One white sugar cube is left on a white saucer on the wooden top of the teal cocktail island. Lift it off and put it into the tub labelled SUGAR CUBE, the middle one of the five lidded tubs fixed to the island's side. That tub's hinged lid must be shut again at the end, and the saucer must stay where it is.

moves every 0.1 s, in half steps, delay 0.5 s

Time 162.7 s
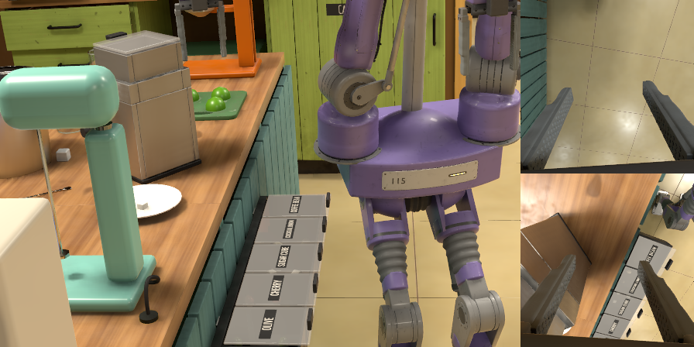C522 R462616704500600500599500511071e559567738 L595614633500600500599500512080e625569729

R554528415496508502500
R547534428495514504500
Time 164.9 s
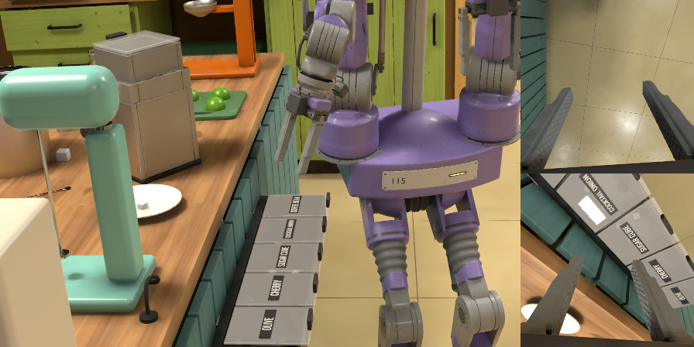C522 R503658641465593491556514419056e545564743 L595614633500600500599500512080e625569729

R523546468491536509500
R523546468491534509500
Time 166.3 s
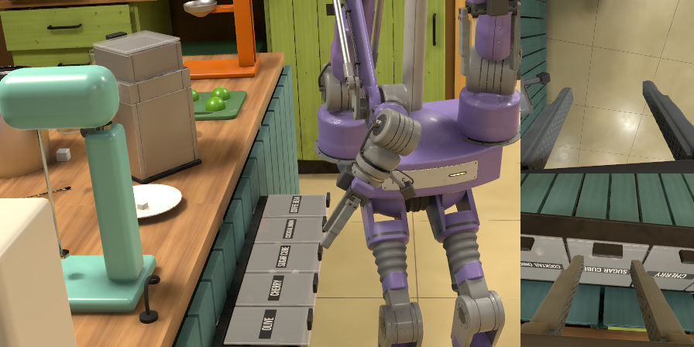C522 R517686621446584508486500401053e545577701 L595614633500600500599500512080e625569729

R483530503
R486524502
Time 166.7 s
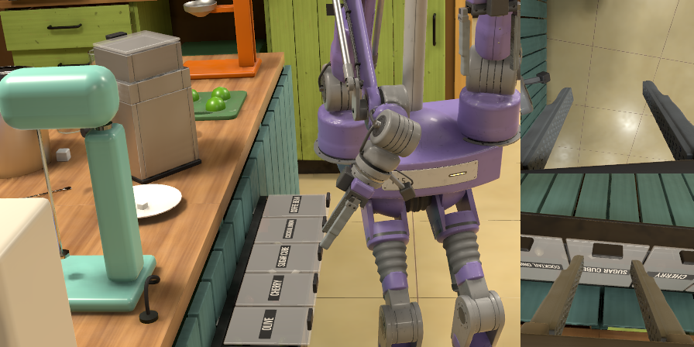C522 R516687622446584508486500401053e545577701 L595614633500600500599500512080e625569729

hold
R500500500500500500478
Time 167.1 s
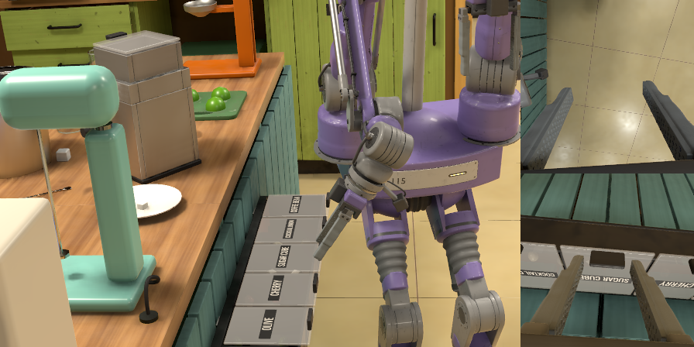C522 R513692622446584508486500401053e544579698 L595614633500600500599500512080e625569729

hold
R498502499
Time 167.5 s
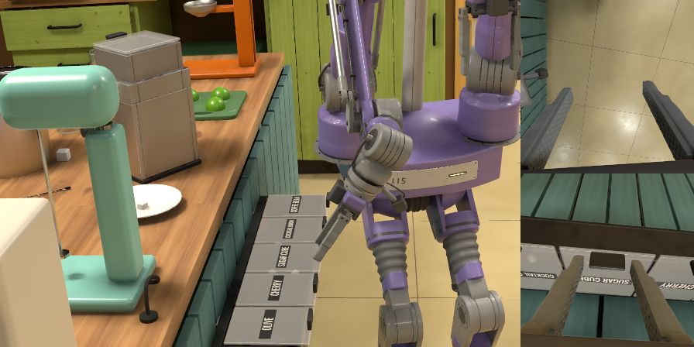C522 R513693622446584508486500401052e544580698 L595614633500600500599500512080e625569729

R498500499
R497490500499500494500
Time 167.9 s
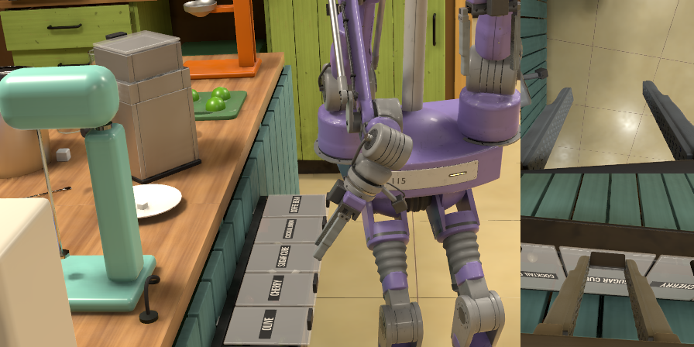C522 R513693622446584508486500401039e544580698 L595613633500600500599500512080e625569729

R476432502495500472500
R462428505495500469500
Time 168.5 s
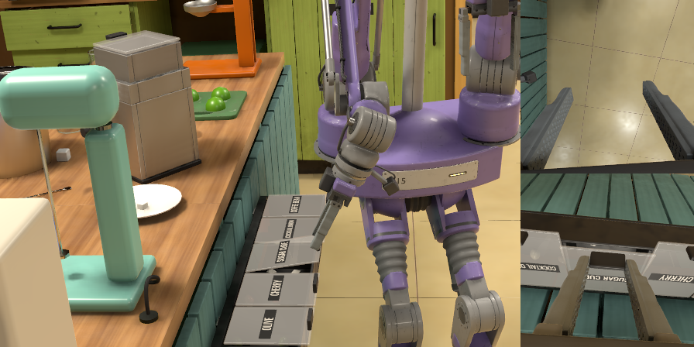C522 R511685622459591506486500401040e542576703 L595614633500600500599500512080e625569729

R420466511495500466500
R417478512495500466500
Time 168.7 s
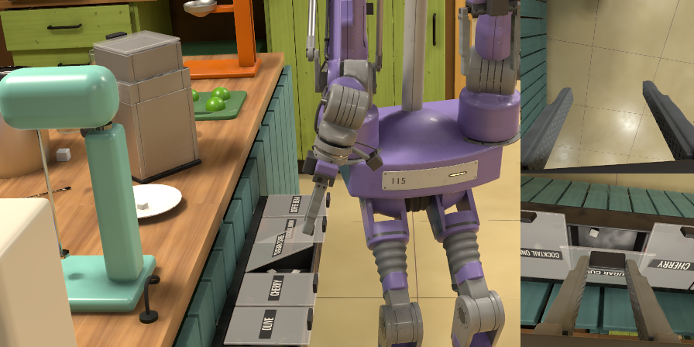C522 R507678623471596504486500401040e540572710 L595614633500600500599500512080e625569729

R419488510496500468500
R430498508496500475500
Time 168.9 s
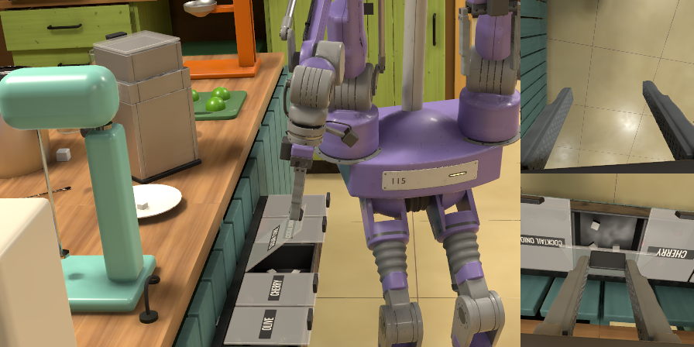C522 R501671623486599502487500401040e538571714 L595614633500600500599500512080e625569729

R446504506497500480500
R468506504500500490500
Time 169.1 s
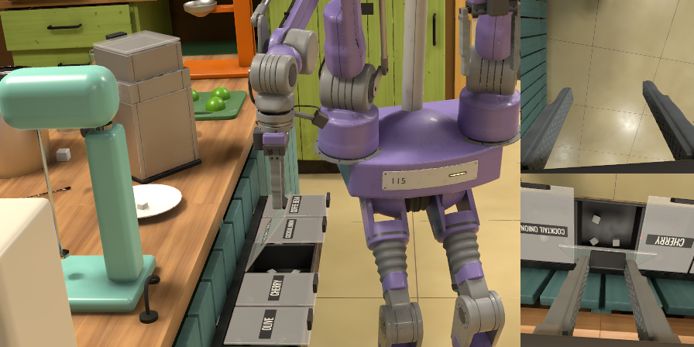C522 R494666625500600500486500401040e535570715 L595614633500600500599500512080e625569729

R483506503500500497515
R493506500
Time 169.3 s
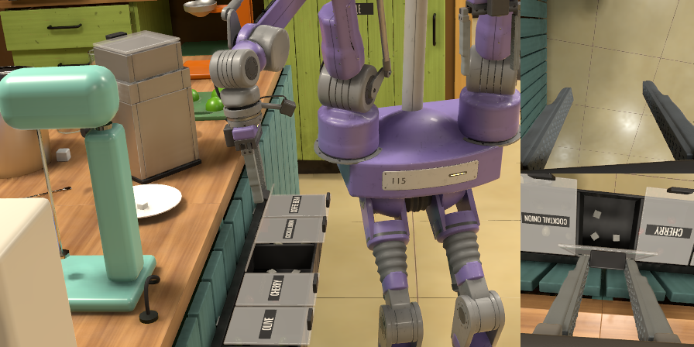C522 R486663626514599498486500401040e531572713 L595614633500600500599500512080e625569729

hold
hold
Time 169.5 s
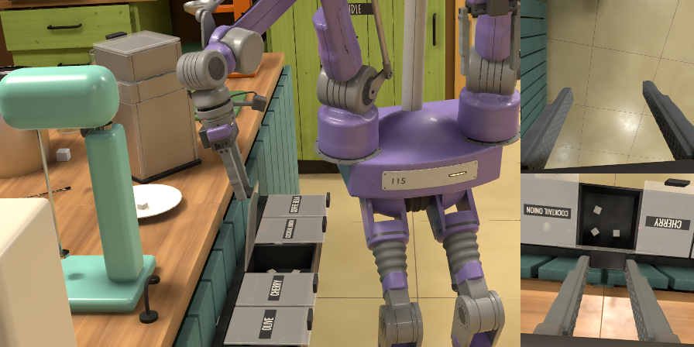C522 R479662627524597496486500401040e525574710 L595614633500600500599500512080e625569729

hold
R500500500500500500500
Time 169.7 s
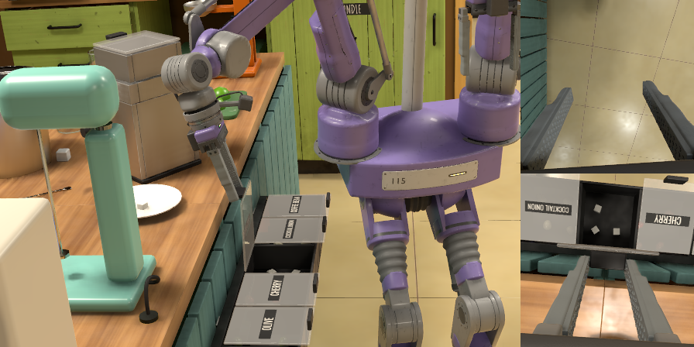C522 R476662627528596496486500401040e522576708 L595614633500600500599500512080e625569729

R500500500 L500500500
hold
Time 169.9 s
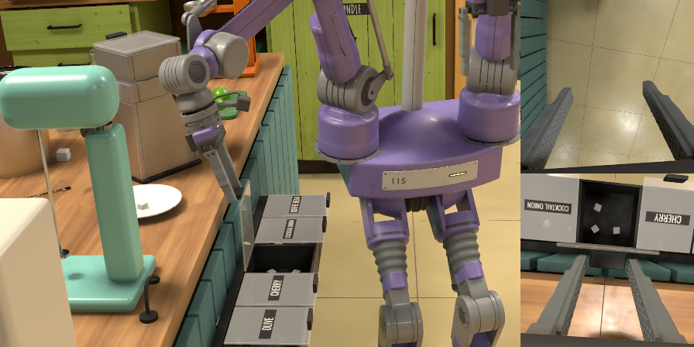C522 R476663627528596496486500401053e522576708 L595614633500600500599500512080e625569729

hold
hold
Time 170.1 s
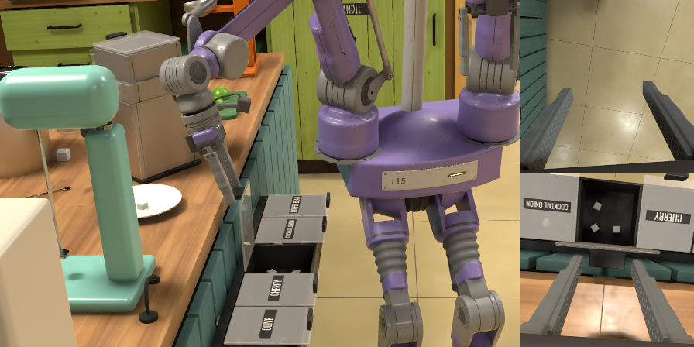C522 R475663627527596496486500401055e522576707 L595614633500600500599500512080e625569729

R499482502501500506500
R493464503502500511497
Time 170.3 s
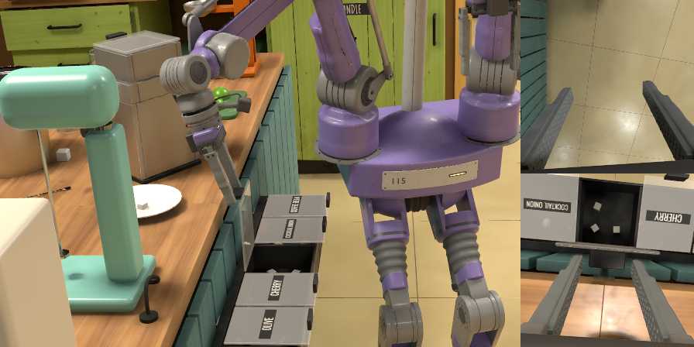C522 R475663627527596496486500401055e522576707 L595614633500600500599500512080e625569729

R477462501502500514500
R457472501502500514500
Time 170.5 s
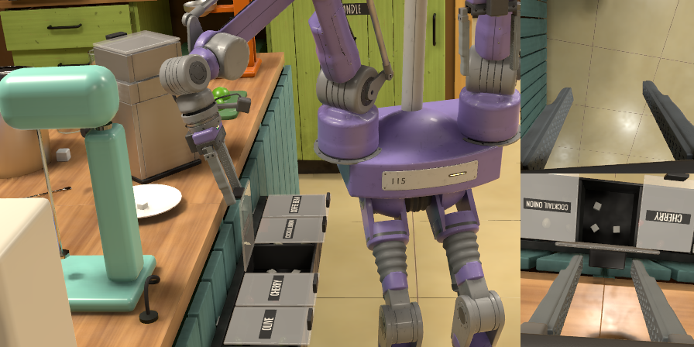C522 R475663627527596496486500401055e522576707 L595614633500600500599500512080e625569729

R427488502502500514496
R404498503502500514491
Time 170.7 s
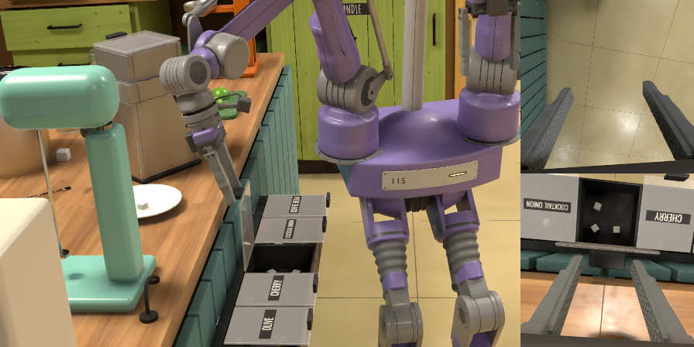C522 R475663627527596496486500401055e522576707 L595614633500600500599500512080e625569729

R394502503502500514500
R393502504502500514495
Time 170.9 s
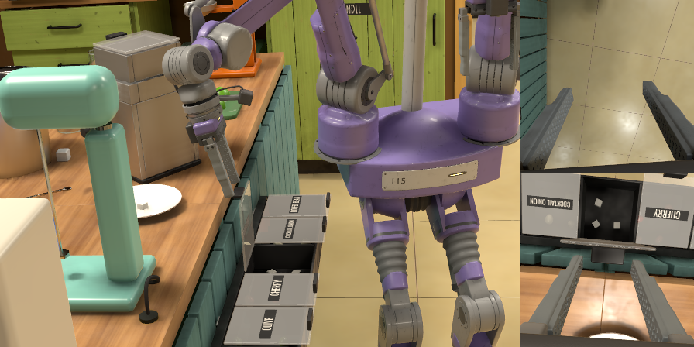C522 R474658627522597497486500401055e523575709 L595614633500600500599500512080e625569729

R396502504501500516500
R402502503501500513500
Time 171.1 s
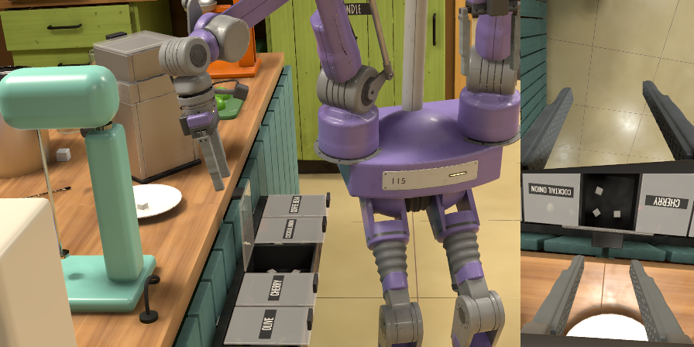C522 R469656627517598498486500401048e523575709 L595614633500600500599500512080e625569729

R423500504500500510500
R449500503500500507500
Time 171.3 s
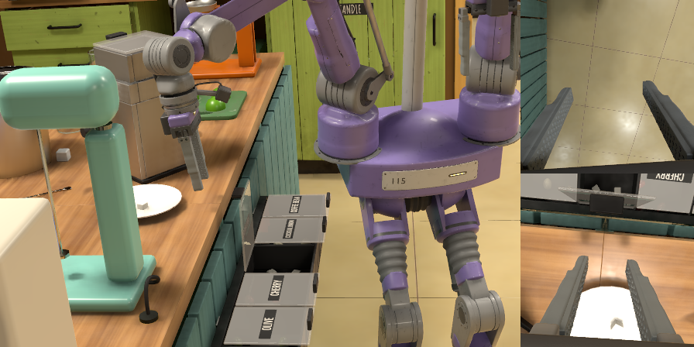C522 R458656628512599499486500401043e519577707 L595614633500600500599500512080e625569729

R476500500501500506500
R493500500500500503497
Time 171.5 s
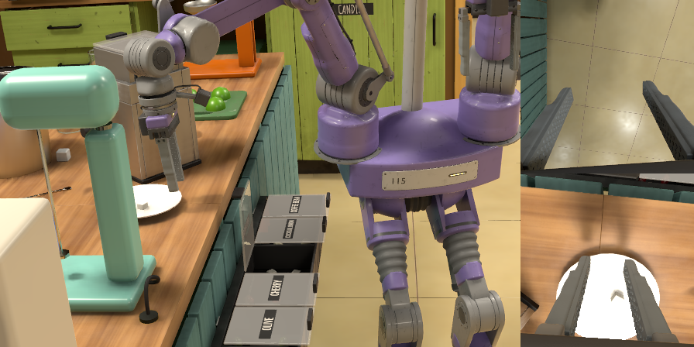C522 R446656628507600499486500401038e514580704 L595614633500600500599500512080e625569729

hold
hold
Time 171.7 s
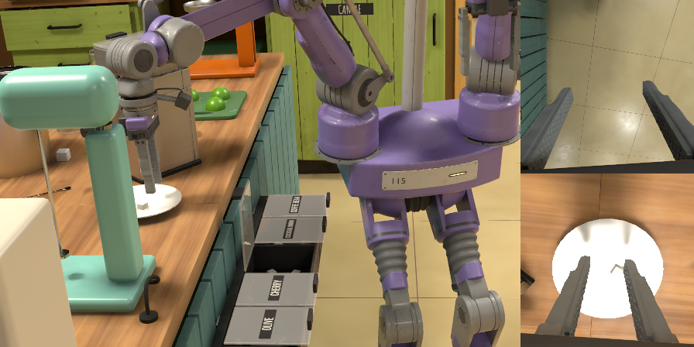C522 R436656629503600500486500401038e509584702 L595614633500600500599500512080e625569729

hold
hold
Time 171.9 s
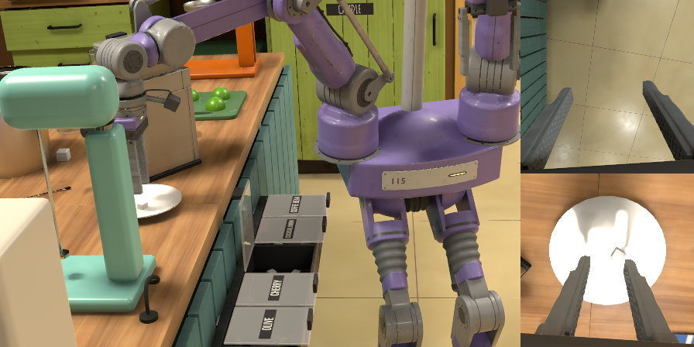C522 R431656629501600500486500401038e506586701 L595614633500600500599500512080e625569729

R501502498500506500500
R501504496500514500500
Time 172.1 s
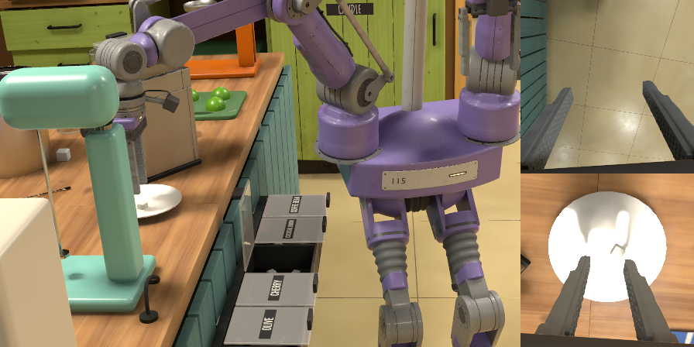C522 R431656629500600500486500401035e506586701 L595614633500600500599500512080e625569729

R500506493500522500497
R501506491500528500500
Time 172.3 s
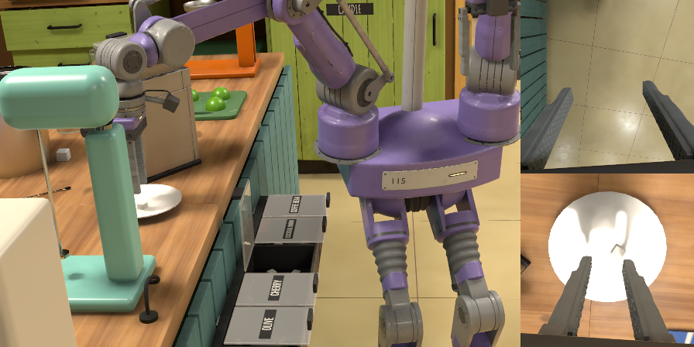C522 R431656629500600500486500401035e506586701 L595614633500600500599500512080e625569729

R503508490500534500500
R503508490500534500496
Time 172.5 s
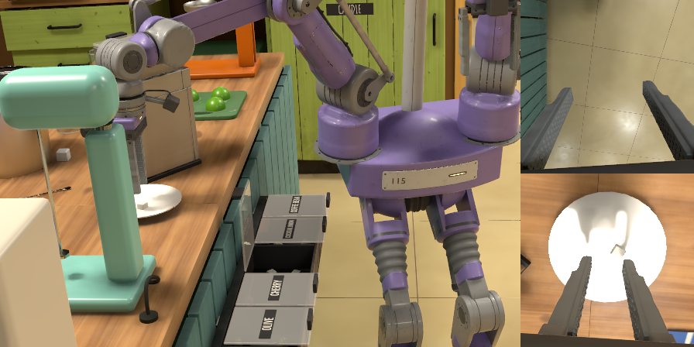C522 R431656629500600500486500401035e506586701 L595614633500600500599500512080e625569729

R501508491500532500500
R502510494500528500500
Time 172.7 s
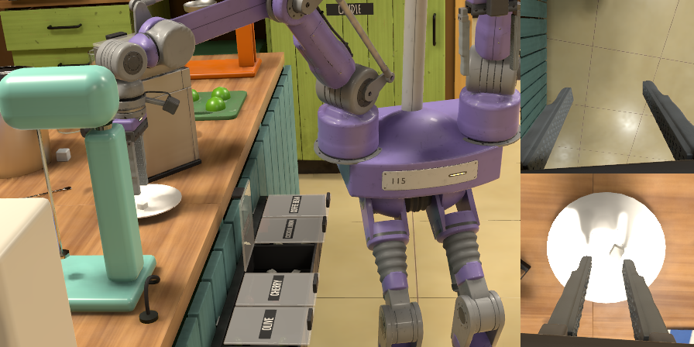C522 R431657628500600500479500402035e506586701 L595614633500600500599500512080e625569729

R501520496500518500500
R500528497500508500500
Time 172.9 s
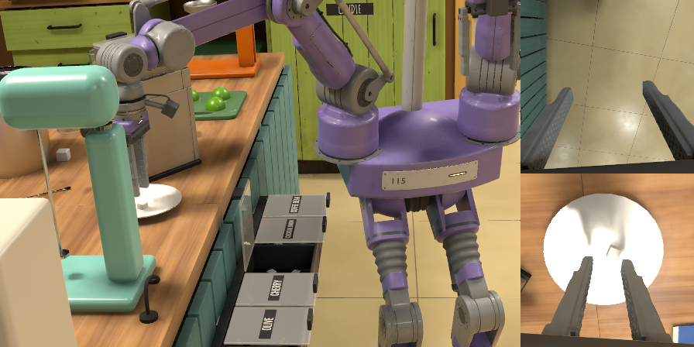C522 R431657627500600500468500405032e506587700 L595614633500600500599500512080e625569729

R501524498
R500514500
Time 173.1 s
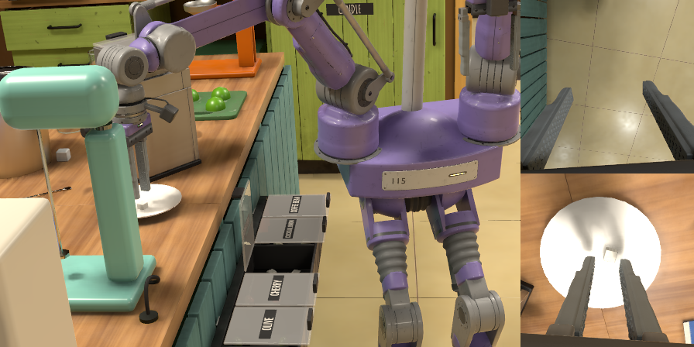C522 R432658626500600500456500410028e506587700 L595614633500600500599500512080e625569729

R500506500
hold
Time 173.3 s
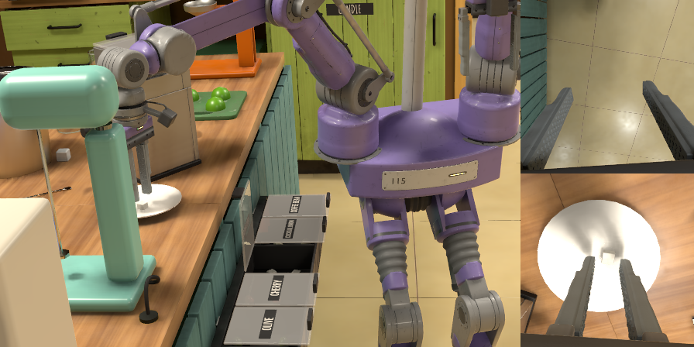C522 R432660625500600500448500415028e505588699 L595614633500600500599500512080e625569729

hold
R500500500500500500483
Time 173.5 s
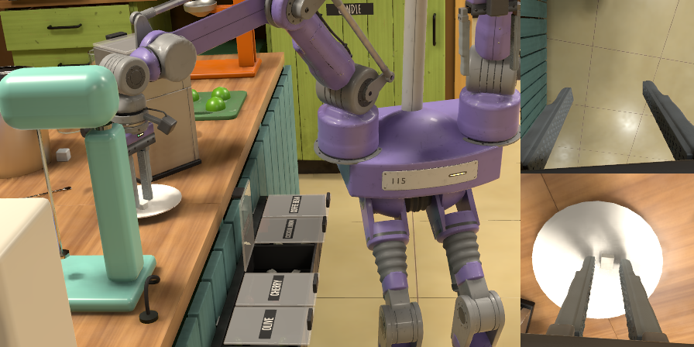C522 R432663625500600500446500416028e505588699 L595614633500600500599500512080e625569729

hold
hold
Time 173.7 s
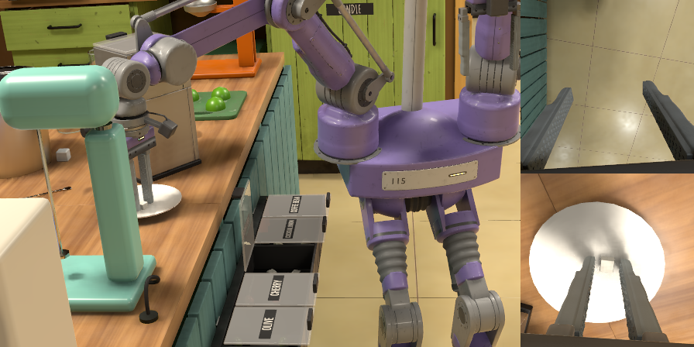C522 R432664625500600500446500416028e505589698 L595614633500600500599500512080e625569729

hold
hold
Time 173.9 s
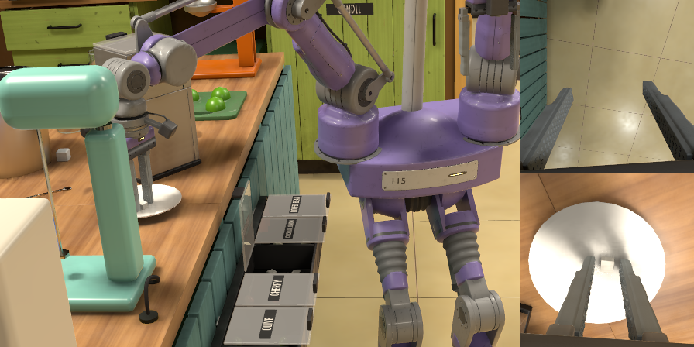C522 R432664625500600500446500416028e505589698 L595614633500600500599500512080e625569729

hold
R500500500500500500495
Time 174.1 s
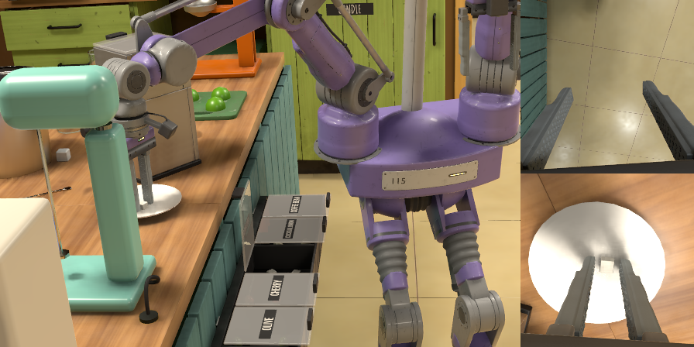C522 R432664625500600500446500416027e505589698 L595614633500600500599500512080e625569729

hold
hold
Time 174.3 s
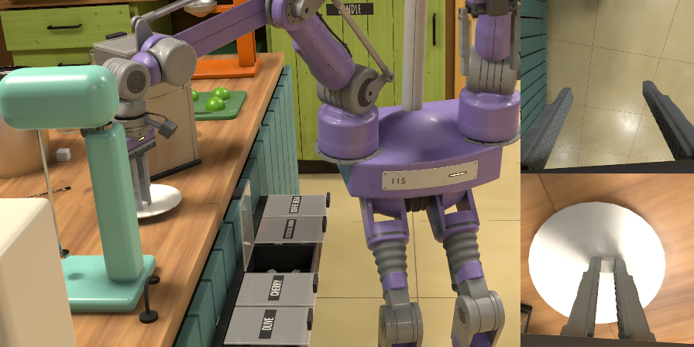C522 R432664625500600500446500416015e505589698 L595614633500600500599500512080e625569729

R507482500
R520462500500498500500
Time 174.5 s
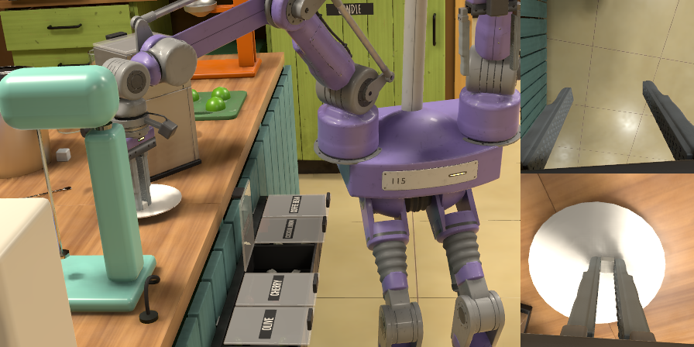C522 R432664625500600500446500416015e505589698 L595614633500600500599500512080e625569729

R541456498500494500500
R562462496500490500500
